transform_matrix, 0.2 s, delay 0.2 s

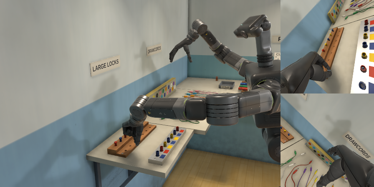R 479 -293 325, 0 0 -100, 100 0 0, 96, tips 15 -12 123, 21 106 124, 4 106 125, -13 107 122, -28 104 102. L 590 307 68, 2 -1 -100, -61 79 -2, 0, tips 15 -37 125, 16 -57 126, 6 -43 72, -10 -41 64, -22 -39 57. Base. Camera 266 1295 583, 28 -92 -28, -96 -28 -4
right matrix: 0.000 1.000 0.001 0.479 1.000 0.000 0.001 -0.293 0.001 0.001 -1.000 0.325; gripper: 0.096; thumb: 0.015 -0.012 0.123; index: 0.021 0.106 0.124; middle: 0.004 0.106 0.125; ring: -0.013 0.107 0.122; little: -0.028 0.104 0.102
left matrix: -0.792 -0.610 0.022 0.590 -0.611 0.792 -0.009 0.307 -0.012 -0.021 -1.000 0.068; gripper: 0.000; thumb: 0.015 -0.037 0.125; index: 0.016 -0.057 0.126; middle: 0.006 -0.043 0.072; ring: -0.010 -0.041 0.064; little: -0.022 -0.039 0.057
base: 0.000 0.000 0.000

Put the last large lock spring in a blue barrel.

right matrix: 0.000 1.000 0.002 0.480 1.000 0.000 0.001 -0.293 0.001 0.002 -1.000 0.325
left matrix: -0.791 -0.611 0.030 0.504 -0.611 0.791 -0.033 0.321 -0.004 -0.044 -0.999 0.066; thumb: 0.015 -0.041 0.124; index: 0.016 -0.053 0.125; little: -0.021 -0.039 0.057
